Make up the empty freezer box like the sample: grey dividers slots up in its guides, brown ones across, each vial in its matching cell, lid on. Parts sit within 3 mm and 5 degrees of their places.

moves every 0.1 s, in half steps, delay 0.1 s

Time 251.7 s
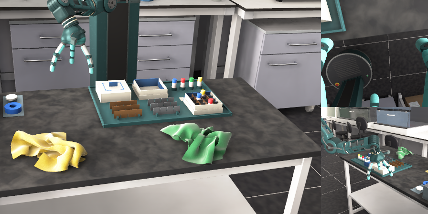C527 R419663651496599488406500533148t500416653i573542653m427542653e443613718

hold
R500494500
R500480500e500482500
R500464500e500464500
R500452500e500454500
R500452502e500456500
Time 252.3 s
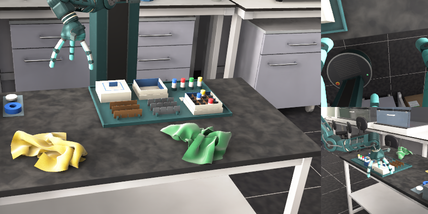C527 R419658651496599488406500533148t500416653i573542653m427542653e443610718

R500458500e500456500
R500474500e500464500
hold
hold
hold
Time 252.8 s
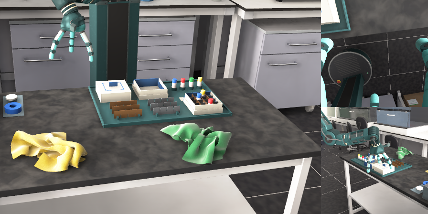C527 R419651651496599488406500533148t500416653i573542653m427542653e443601718

hold
hold
B503500501
B514500504
B530500508
B545500512
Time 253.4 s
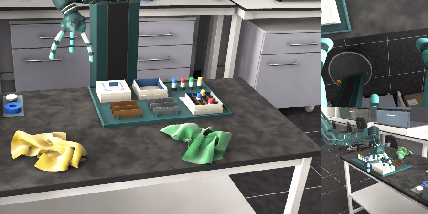C527 R421650649496599487405500533148t500416653i573542653m427542653e446601713

B554501514
B558501516
B555501515
B547501512
B533500508
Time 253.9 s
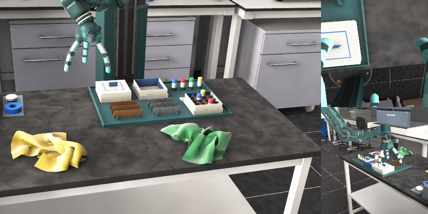C527 R442651621496599488404500528148t500416653i573542653m427542653e462601689

B517500503
hold
hold
hold
hold
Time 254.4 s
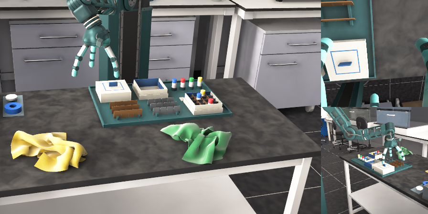C527 R446651617496599487404500527148t500416653i573542653m427542653e464601685

hold
R514480499498500498500
R527454503493500497500
R545420509487500495500
R562396514482500493500
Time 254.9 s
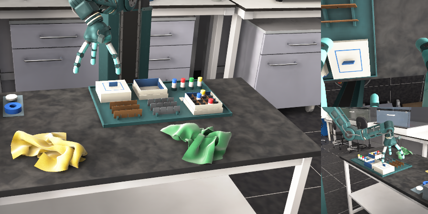C527 R448646617497599485404501527148t500416653i573542653m427542653e465602686

R575382517480502490500
R584380519479502488500
R591388524476500485500
R597396533474500483500
R601412542473500479500
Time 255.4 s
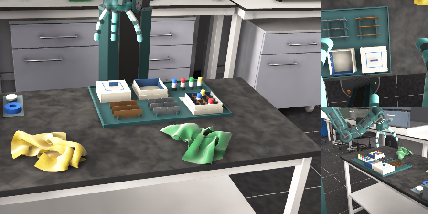C527 R470615621506593465405516526148t500416653i573542653m427542653e473607693

R602430548473500477500
R585456544477500478500
R560478532484500483500
R532492516492500489500
hold
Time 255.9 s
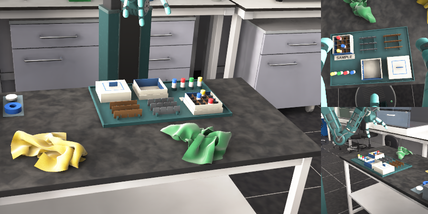C527 R490602631519583448409535522148t500416653i573542653m427542653e479611703

hold
hold
hold
R500500502
hold
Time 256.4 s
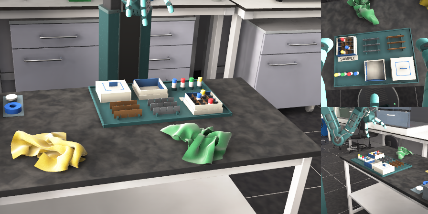C527 R491602631521582447409537521148t500416653i573542653m427542653e479612704

R500500502
hold
hold
R509504486512516498500t500503500i498499500m502499500
R521508473523534495500t500508500i493496500m507496500
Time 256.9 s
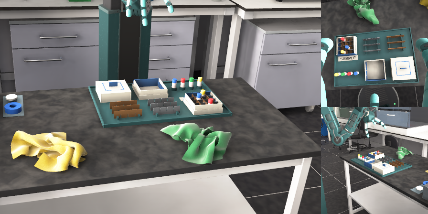C527 R492602630519584449411537526148t500416653i572542653m428542653e480612703

R528516466531542493500t500512500i490494500m510494500
R528524466531542493500t500510500i490494500m510494500
R524532468528538496500t500508500i491495500m509495500
R519538474522532497500t500505500i491495500m509495500
R516542478520528498500t500505500i491495500m509495500
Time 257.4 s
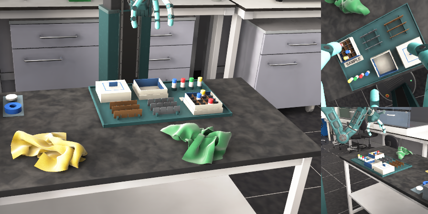C527 R498609623509594467427529563118t500431653i558533653m442533653e485610696

R515544483518524496500t500506500i491495500m509495500
R513546483514522497500t500507500i491495500m509495500
R513548485514520499500t500508500i490494500m510494500
R511548485514518499500t500508500i490494500m510494500
R512546487512516498500t500508500i490494500m510494500
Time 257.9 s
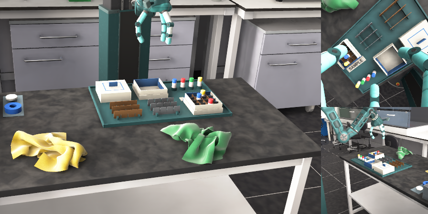C527 R501621619505598480442519579089t500442653i544525653m456525653e488610696

R510548488510516498500t500508500i490494500m510494500
R510548490510514500500t500508500i489494500m511494500
R510548490510514500500t500510500i489494500m511494500
R510548490508514498500t500512500i489494500m511494500
R510550490508514498500t500512500i489493500m511493500
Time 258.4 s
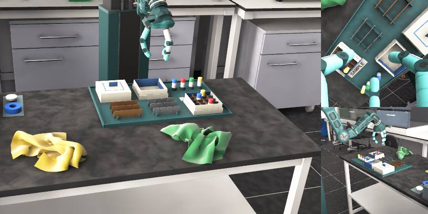C527 R504634616504599489453512588056t500456653i528516653m472516653e490610696

R508550490508512498500t500513500i489493500m511493500
R506548491508510500500t500513499i488493499m512493499
R507548492508510500500t500513499i494497499m506497499
R509550492508510498500t500513500i495497500m505497500
R509550492506512499500t500511500
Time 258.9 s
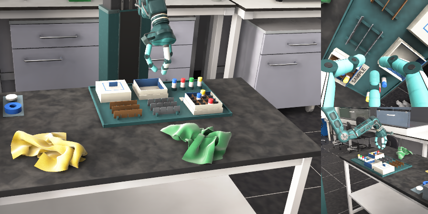C527 R506647614505600496462505593022t500477652i515509652m485509652e491609695

R507548492506512499500t500502499i494497498m506497498
R507548492506510499500t500511494i483490490m517490490
R505550493506508499500t500502500i499499499m501499499
R503552495t500508498i493496496m507496496
R504548497502502500500t500512495i485491490m515491490
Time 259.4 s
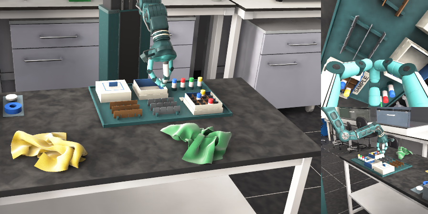C527 R507660612505600502470500595004t500486651i508504650m492504650e492609693

R502542500t500498502i505503503m495503503
R500524500
hold
Rt500498501
R500500500
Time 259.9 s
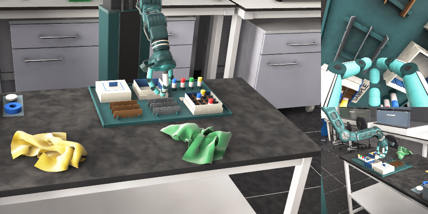C527 R507666612505600502470500595012t500485652i512507652m488507652e492609693

R500504500
R500520502
R500536502t500503500i498499500m502499500
R498534502t500505500i496498500m504498500
R500522500i496497500m504497500
R500510498498502500500t500505500i495497500m505497500
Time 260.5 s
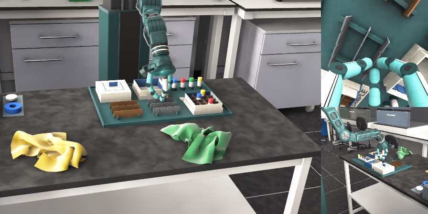C527 R507672612505600502470500595007t500488652i510506653m490506653e492609693

Rt500500499i495497500m505497500
Rt500499500i495497500m500500499
Rt500505498i495497497m505497497
Rt500510496i491495493m510494493
Rt500513494i487492490m514492491
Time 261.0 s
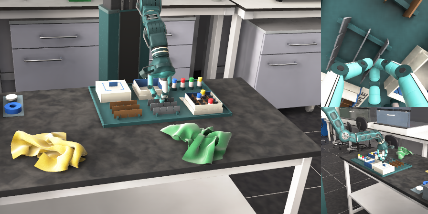C527 R507672612505600501471500596002t500489653i507504653m492504652e492609694

hold
hold
hold
R500498500
hold
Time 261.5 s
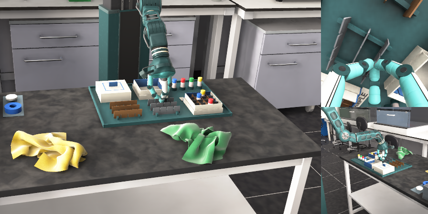C527 R507673612505600501471500596000t500490652i506504652m494504652e492609694

hold
hold
R498478500
R498456500
R497438505
R495436515
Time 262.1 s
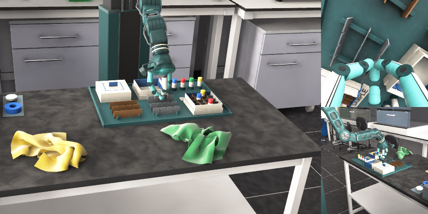C527 R507667612505600501471500596000t500490652i506504652m494504652e492609694

R485454544500500502500
R474480573501500504500
R466498591499500506500
R464500593499500506500
R466500593499500506500
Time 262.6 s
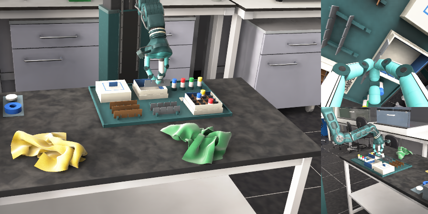C527 R501659627502600500471501596000t500490652i506504652m494504652e489614712

R469502584
R478512560501500504500
R487520533
R496516511
R498508502
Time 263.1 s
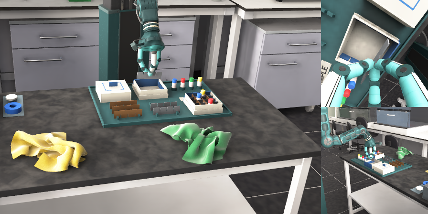C527 R495661643499600499471501596000t500490652i506504652m494504652e488615725

hold
R500500500
R500500502498500500500
R499502504491500496500
R497506507486500493500
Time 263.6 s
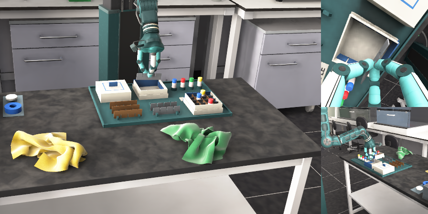C527 R495662643499600498471501596000t500490652i506504652m494504652e488615727

R497506505489500494500
R498504502
R500506500
R500508500
R502508500
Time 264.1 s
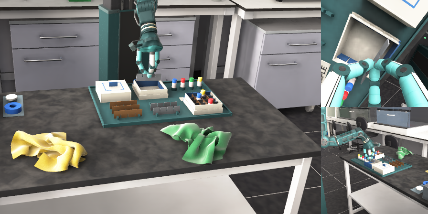C527 R495663644502600492471508595000t500490652i506504652m494504652e488615731

R504506499
R502508502
R500508500501500496500
R498510500502500491500
R496510499504500491500
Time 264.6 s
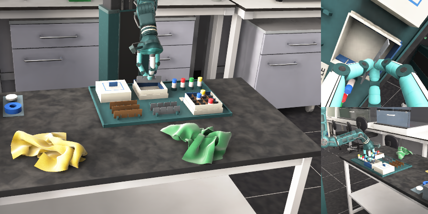C527 R495665644504600493471508595000t500490652i506504652m494504652e488615731

R496510499503500493500
R498510498
R500506500
hold
hold
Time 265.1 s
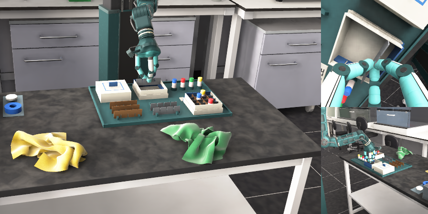C527 R495667644508599494472508596000t500490652i506504652m494504652e489615730

R500508500500500498500
R498516500499500496500
R498518500
R500512500t500509496i490494494m510494494
R500506500t500503499i497498498m503498498
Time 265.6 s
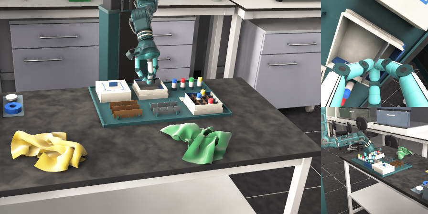C527 R495670644510599494472509596000t500490652i506504652m494504652e489615730

Rt500499500i501500500m499500500
R500500500t500499500i501501500m499501500
Rt500498500i501501500m498501500
Ri502501500m498501500
Rt500497499i503502499m497502499
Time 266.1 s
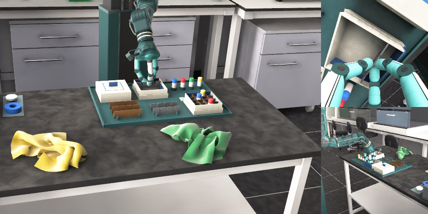C527 R495671644510599494472509596005t500487653i508505652m492505652e489615730

Rm498501500
Rt500499500i502501500m498501500
Ri502501501m498501501
Ri502501501
hold
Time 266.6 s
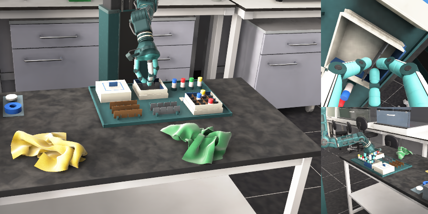C527 R495670644510599494472509595011t500485653i512507652m488507652e489615730

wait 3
Ri501501500
R500496500
R500480500
R503460495m499501500
R511454475502500500500
R520460449504500499500
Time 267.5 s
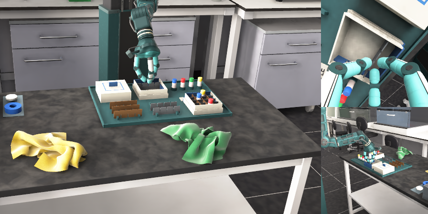C527 R495667644510599494472509596012t500485653i513507652m488507652e489615730

R528476421506500499500
R534492401506500501500
R539498394506498501500
R539498394506498501500
R538500396506498501500
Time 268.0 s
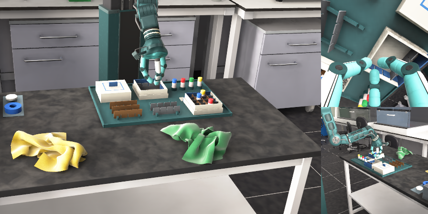C527 R502661624510600499471504596013t500485653i513507652m487507652e489613707

R535504405506500499500
R527516433
R513528465500500500500
R504524489
hold
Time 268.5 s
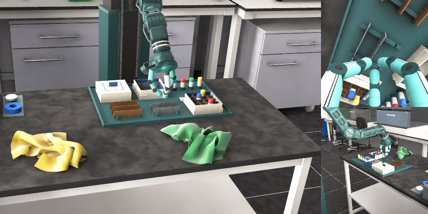C527 R510665604510599504471499596013t500485653i513507652m487507652e492604684

hold
hold
hold
R500502498
hold
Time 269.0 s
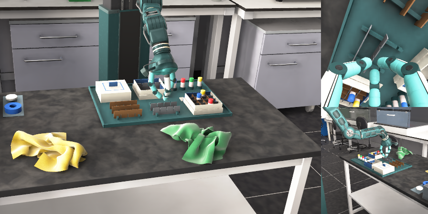C527 R510666604510599503471500596013t500485653i513507652m487507652e492604685

hold
R500500500
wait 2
R500520500
R500538502t500504499i498499500m502499500
R500536502t500506499i496498500m504498500
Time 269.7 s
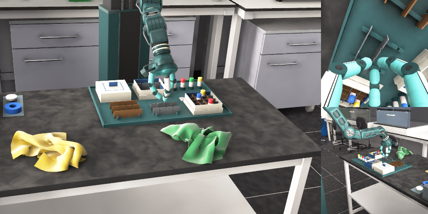C527 R509668604510599503471500596013t500485653i513507652m487507652e492604684

R500522500t500505500
Rt500504500i496497500m504498500
Rt500499500i495497500m499500500
hold
R500504500t500502499i498499499m501499499
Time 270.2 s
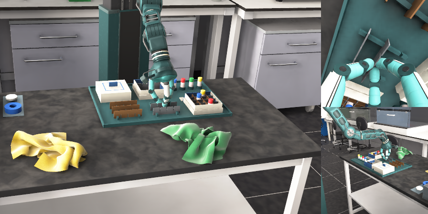C527 R510672604510599503471500596005t500489653i509505653m490506653e492604684

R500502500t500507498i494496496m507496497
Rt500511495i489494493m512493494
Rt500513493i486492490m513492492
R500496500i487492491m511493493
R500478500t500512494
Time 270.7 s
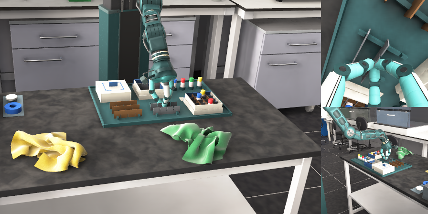C527 R509673604510599503471500596000t500490653i507504652m493504651e492604684

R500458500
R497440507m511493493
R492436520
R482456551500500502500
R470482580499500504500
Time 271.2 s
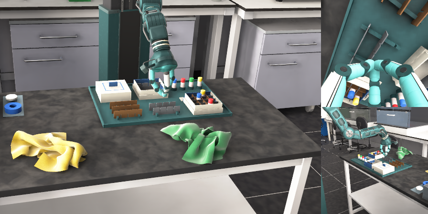C527 R509662605510599502471501596000t500492652i505503651m494503650e492606687

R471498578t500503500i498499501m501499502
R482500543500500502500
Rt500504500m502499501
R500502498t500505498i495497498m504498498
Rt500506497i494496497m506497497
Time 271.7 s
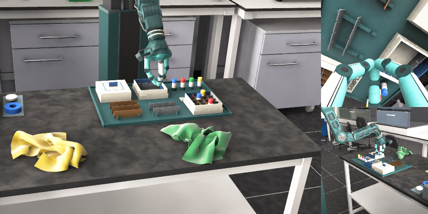C527 R504659619508600502471501596000t500492654i507504653m493504653e490611699

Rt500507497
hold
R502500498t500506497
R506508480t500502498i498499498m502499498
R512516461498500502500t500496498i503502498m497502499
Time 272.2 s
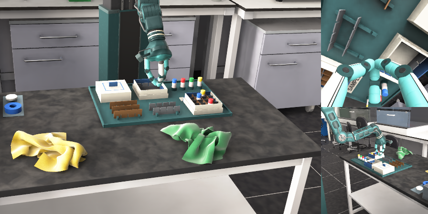C527 R504659618508600502471500596000t500492654i506504653m493504653e490610698

R516524448t500493499i506504499m494504500
R517524445498500502500m494503500
R516522450498500502500
R513516463498500502500
R506508480
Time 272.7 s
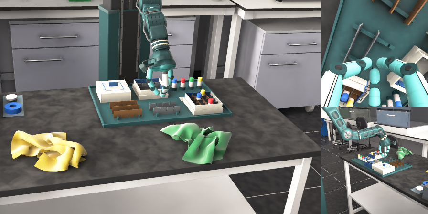C527 R508665605506600502471500596012t500485653i512507652m487507652e493605686

hold
hold
hold
hold
R500520500
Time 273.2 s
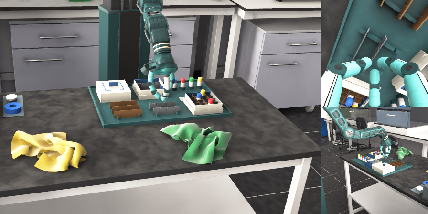C527 R508666604505600501471500596013t500485653i513507652m487508652e493605685

R502536500t500503500i498499500m502499500
R502536500t500505500i496498500m504498500
R500520498t500506500
R500510500t500506500i495497500m505497500
Rt500500499i499500500m505497500
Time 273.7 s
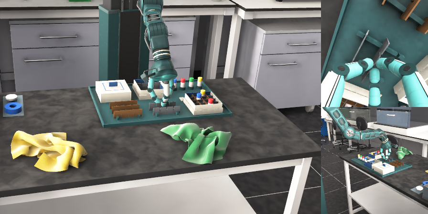C527 R508672604505600501471500596006t500489653i510506653m490506653e493604685

Rt500500499
Rt500504499i497498499m502499499
Rt500509497i492495496m507496495
Rt500512495i487493493m511493492
R500498500t500514493i486492491m515492490
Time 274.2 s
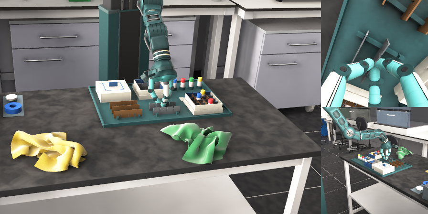C527 R508672604505600501471500596001t500490653i507504652m493504652e493605685

R500478500
R498456502m513493492
R497438507
R494436520500500502500
R484456550
